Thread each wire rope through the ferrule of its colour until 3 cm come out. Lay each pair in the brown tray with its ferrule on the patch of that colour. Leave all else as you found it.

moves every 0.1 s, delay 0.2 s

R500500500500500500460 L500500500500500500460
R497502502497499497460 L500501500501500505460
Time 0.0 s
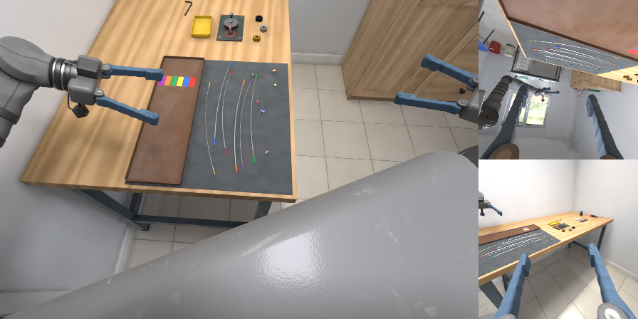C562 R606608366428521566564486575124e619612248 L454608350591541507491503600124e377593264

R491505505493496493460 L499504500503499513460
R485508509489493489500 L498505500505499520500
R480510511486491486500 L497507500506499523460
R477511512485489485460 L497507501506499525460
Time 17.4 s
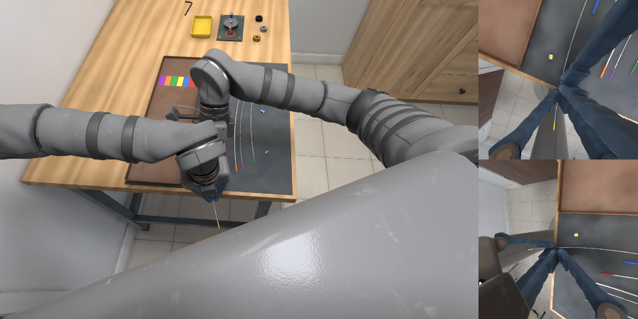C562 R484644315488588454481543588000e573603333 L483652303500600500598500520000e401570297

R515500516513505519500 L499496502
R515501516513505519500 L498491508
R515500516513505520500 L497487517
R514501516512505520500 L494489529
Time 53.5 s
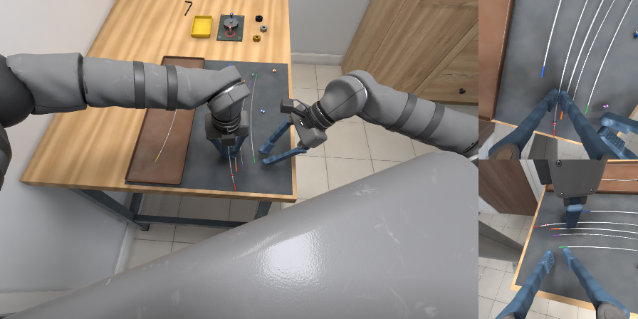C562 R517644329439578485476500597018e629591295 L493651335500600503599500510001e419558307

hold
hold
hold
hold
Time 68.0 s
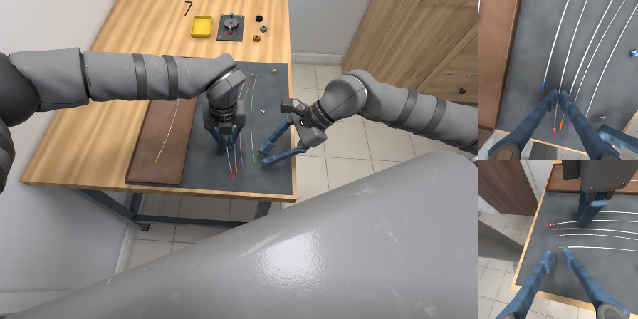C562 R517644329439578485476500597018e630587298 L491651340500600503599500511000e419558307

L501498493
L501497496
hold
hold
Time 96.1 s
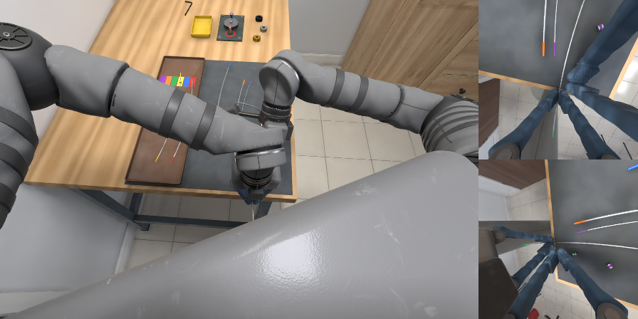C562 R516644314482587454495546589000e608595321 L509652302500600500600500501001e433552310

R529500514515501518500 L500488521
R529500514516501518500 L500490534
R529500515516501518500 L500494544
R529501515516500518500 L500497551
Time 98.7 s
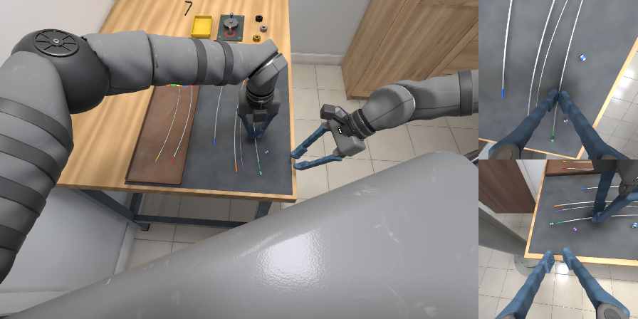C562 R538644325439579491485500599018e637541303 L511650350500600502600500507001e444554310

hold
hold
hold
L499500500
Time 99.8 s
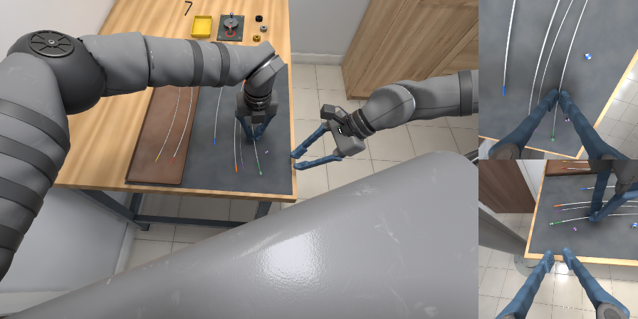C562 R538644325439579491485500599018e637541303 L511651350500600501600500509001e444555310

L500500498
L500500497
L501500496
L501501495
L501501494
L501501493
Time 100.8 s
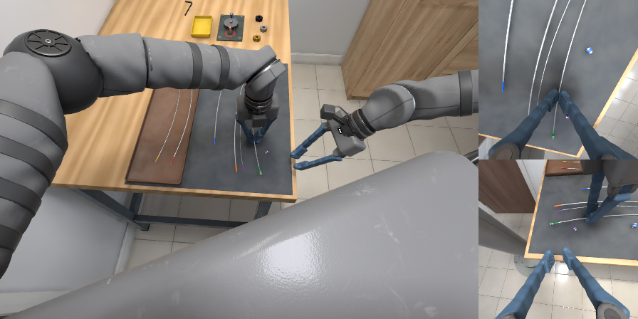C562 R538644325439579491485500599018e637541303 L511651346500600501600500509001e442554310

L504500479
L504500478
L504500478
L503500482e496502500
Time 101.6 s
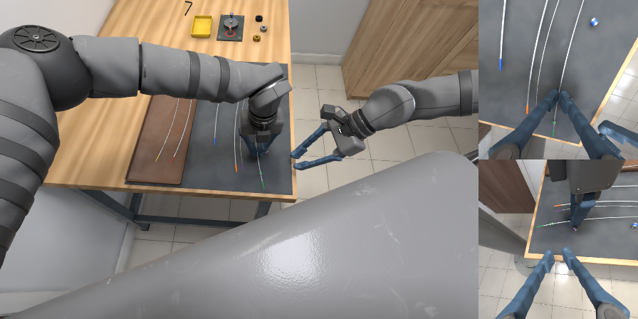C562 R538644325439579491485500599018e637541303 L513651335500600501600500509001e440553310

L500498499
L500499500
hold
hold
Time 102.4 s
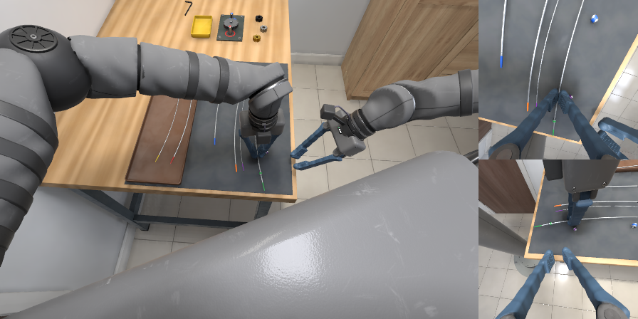C562 R538644325439579491485500599018e637541303 L513650335500600501600500509001e440553310

L500495500495500500500
L500487500491500500500
L500472504491500499500
L500458508493500499500
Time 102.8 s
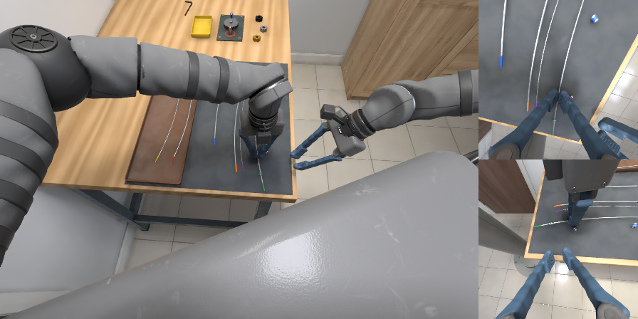C562 R538644325439579491485500599018e637541303 L513649335500600497600500509001e440553310

L499445514
L499439518
L498442519
L499451517499498500500
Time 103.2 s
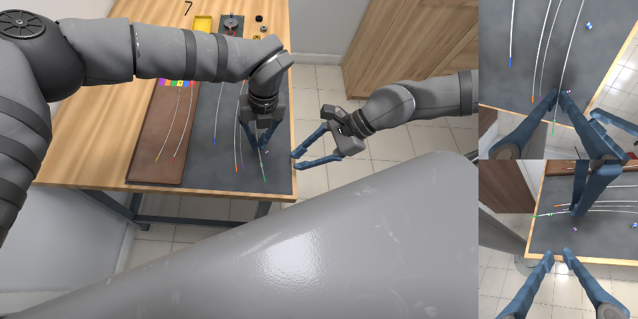C562 R538644325439579491485500599018e637541303 L513637337501600492600500509001e440545310

L498468512500492500500
L498482508500484500500
L495493505500478500500
L493498505500474500500
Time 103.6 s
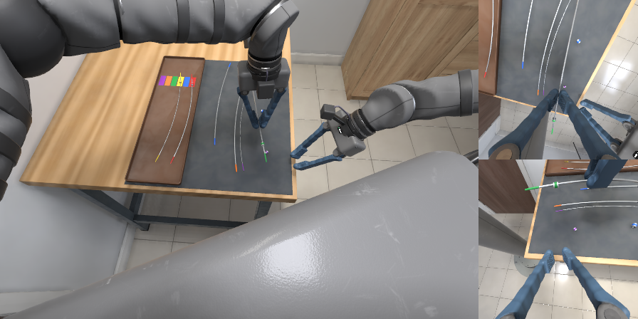C562 R538644325439579491485500599018e637541303 L512622343502600491599500515001e440537309

L490500506500473500500
L488500507500473500500
L485500508500473500500
L483500509500473500500
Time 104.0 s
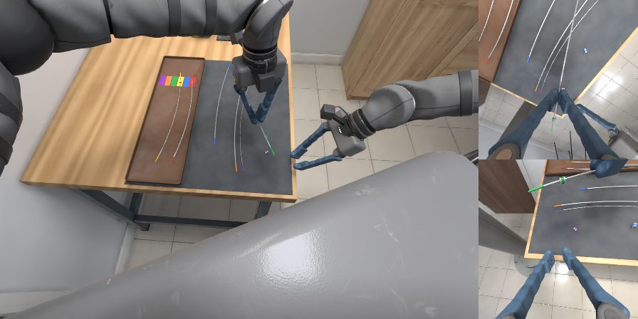C562 R538644325439579491485500599018e637541303 L510622344504600492592500539001e436538309

L481501511500473500500e481506499
L479501512500473500500e481507498
L477501513500473500500
L475500514500473500500
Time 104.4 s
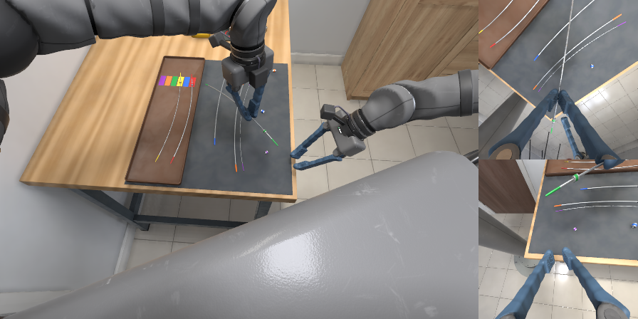C562 R538644325439579491485500599018e637541303 L504622348506600494575500566001e431539309

L474500515500473500500
L473500515500473500500
L471501516500473500500
L470501517500473500500
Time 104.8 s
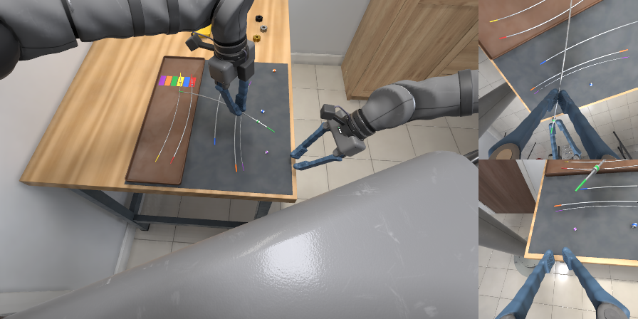C562 R538644325439579491485500599018e637541303 L497622351508600495556500583001e424540308

L469501518500473501500
L469500518500473501500
L468500518500473501500
R500500500500500500497 L467500519500473500500
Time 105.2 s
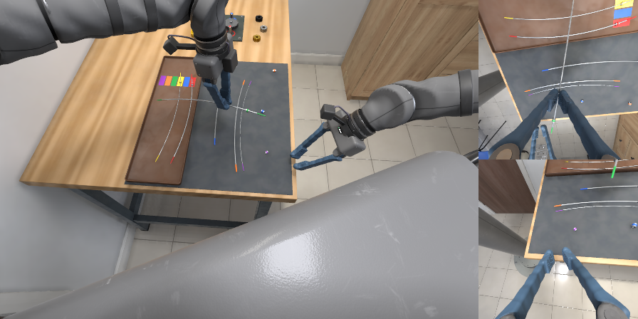C562 R538644325439579491485500599018e637541303 L488622357508600497529500596001e418541307

R497500500498505497500 L467501519500472500500
R494500501497510494500 L467501519500473500500
R491500502496515491500 L468500518501473500500
R491501503496517489500 L468500518501473500500
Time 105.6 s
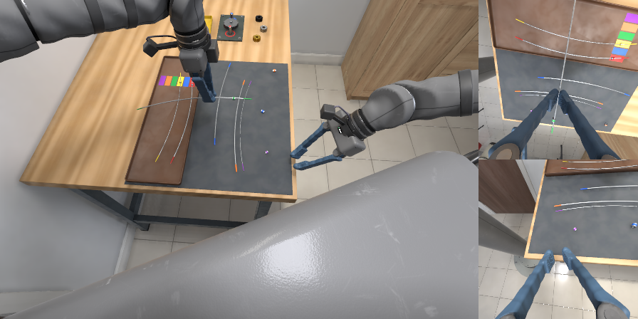C562 R537644325441580492489502599017e637541303 L477622363509600500496500600001e413542305

R491501504495519488500 L468500518501473500500
R492501505495521487500e505563482 L469501518500473500500
R493500506496522487500e501575480 L469501518500473500500
R493500506496522487500 L470501517500473500500
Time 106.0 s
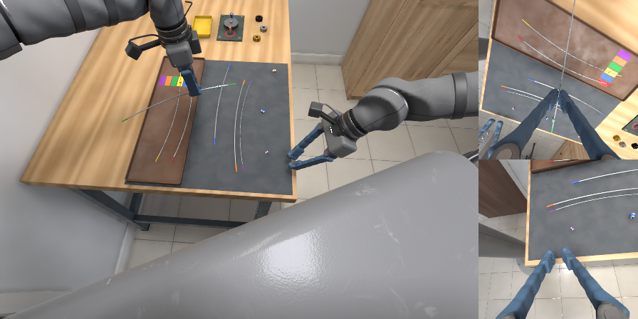C562 R535645325448586497505507600015e638553301 L468622368509600503471500596001e409543304

R492500505496521487500 L472500516500473501500
R492500504495521487500 L473500515500473501500
R491500503495520487500 L474500515500472501500
R491500503495520487500 L475501514500472500500
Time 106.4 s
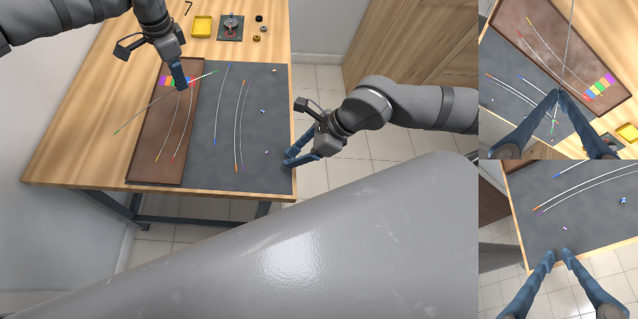C562 R533645327461592503529509595015e635575297 L459623373507600505445500583001e407544303

R491500502495520487500 L477501513501473500500
R491500502495520487500 L480500511501473500500
R492500502495520487500 L482500510501473500500
R492500502495520487500 L484500509500473500500
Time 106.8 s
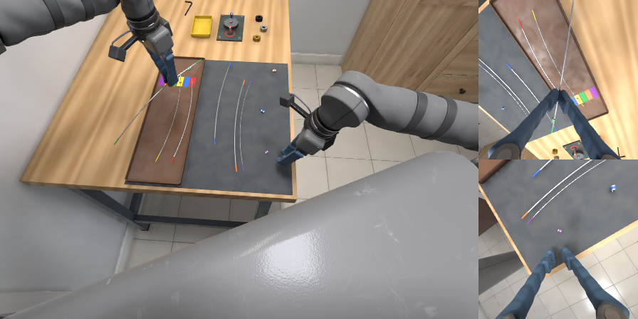C562 R530645328476597505552509585015e626589303 L451623378505600507421500561001e405545302

R492500502495521487500e464515534 L486500508500473500500
R491500501495520488500e465505537 L489500507500473500500
R491499501495519488500e467497539 L492500505500473500500
R492499502496517489500e470493536 L495500503500474500500
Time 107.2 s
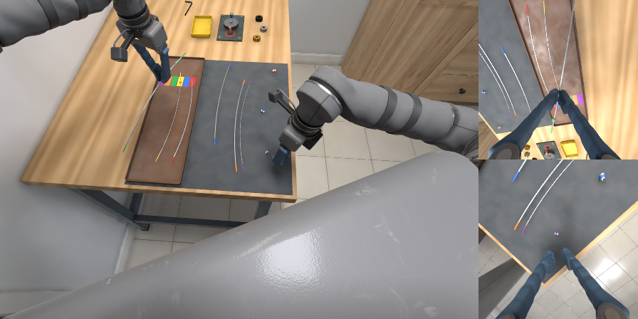C562 R527645329488599504569506573015e615594313 L446623380503600508408500539000e405545302

R494499502497512492500e478493526 L497500502500481500500
hold
R499500500499503498500
L500500500
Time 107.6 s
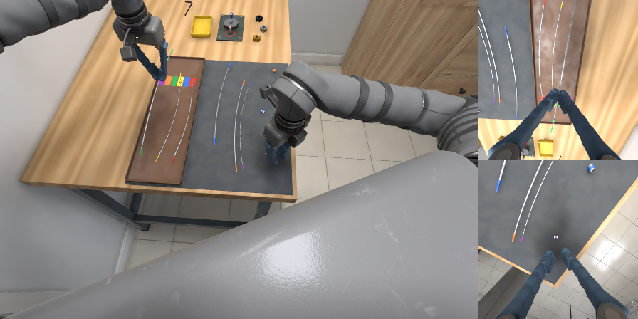C562 R525645329500600501581500559015e607593322 L445623381501600509401500513000e406545302

R500500500
hold
hold
hold
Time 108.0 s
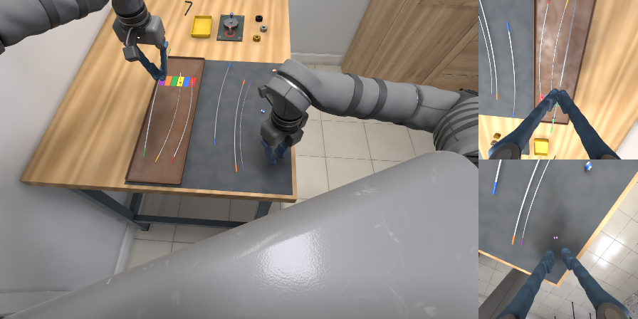C562 R525645329500600500581500558015e607592323 L445623381501600509401500512000e406545302

hold
hold
hold
hold
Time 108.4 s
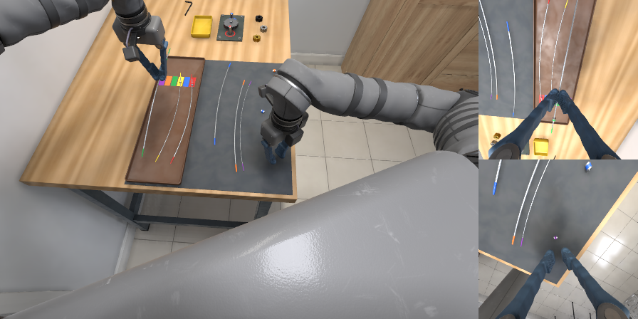C562 R525645329500600500581500558015e607592323 L445623381501600509401500512000e406545302

hold
hold
hold
hold
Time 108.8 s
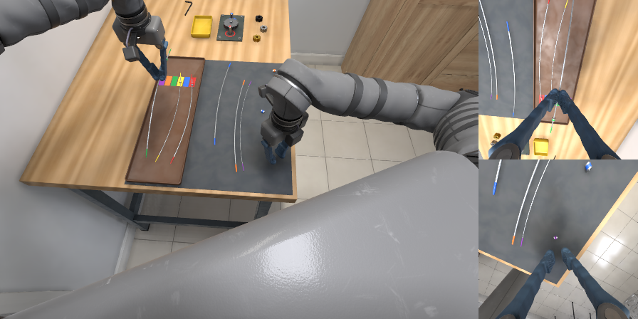C562 R525645329500600500581500558015e607592323 L445623381501600509401500512000e406545302

hold
hold
hold
hold
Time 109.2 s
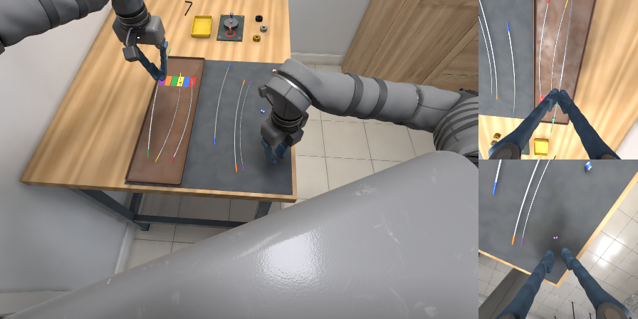C562 R525645329500600500581500558015e607592323 L445623381501600509401500512000e406545302

hold
hold
hold
hold
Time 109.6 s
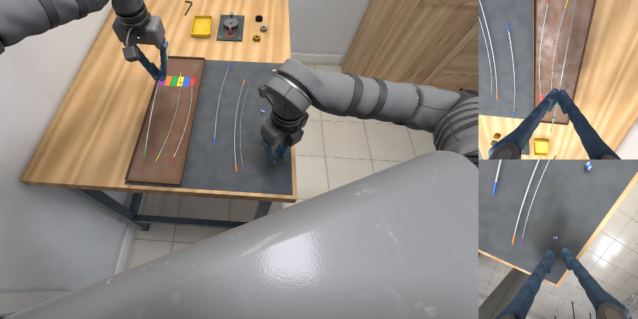C562 R525645329500600500581500558015e607592323 L445623381501600509401500512000e406545302

hold
hold
hold
hold
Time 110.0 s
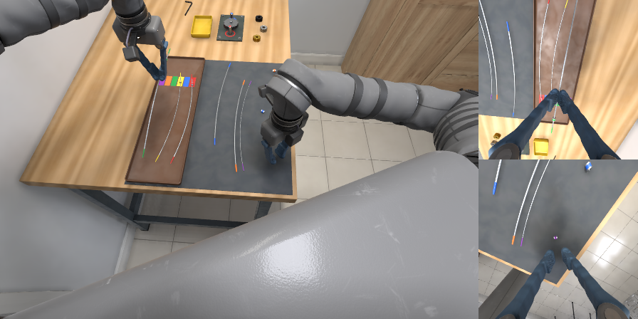C562 R525645329500600500581500558015e607592323 L445623381501600509401500512000e406545302

hold
hold
hold
hold
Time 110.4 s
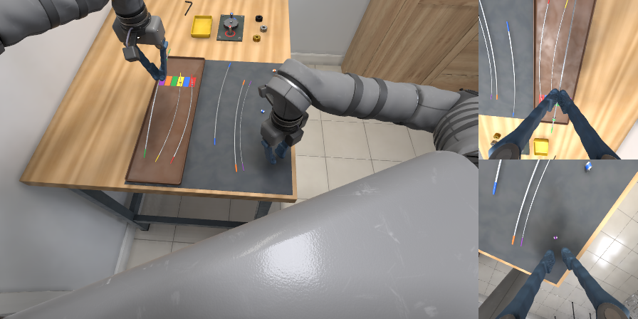C562 R525645329500600500581500558015e607592323 L445623381501600509401500512000e406545302

hold
hold
hold
hold
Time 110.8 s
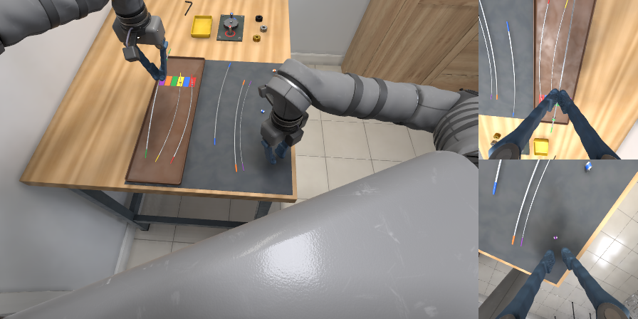C562 R525645329500600500581500558015e607592323 L445623381501600509401500512000e406545302

hold
hold
hold
hold
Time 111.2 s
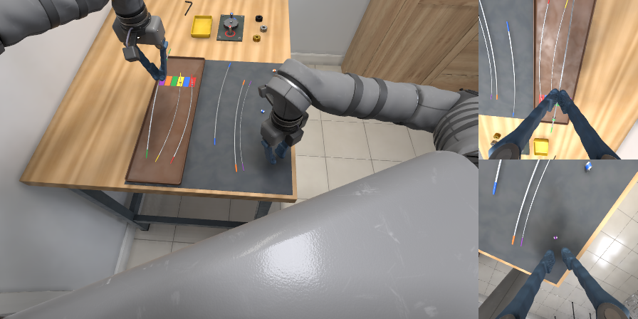C562 R525645329500600500581500558015e607592323 L445623381501600509401500512000e406545302

hold
hold
hold
hold
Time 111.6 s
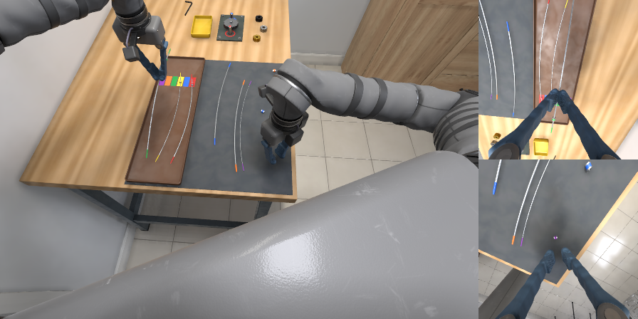C562 R525645329500600500581500558015e607592323 L445623381501600509401500512000e406545302

hold
hold
hold
hold
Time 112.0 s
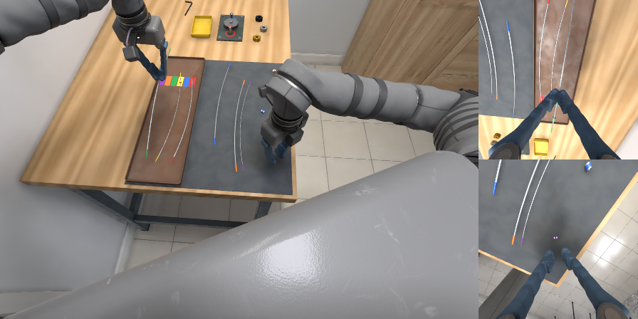C562 R525645329500600500581500558015e607592323 L445623381501600509401500512000e406545302

hold
hold
hold
R499500501 L500510500
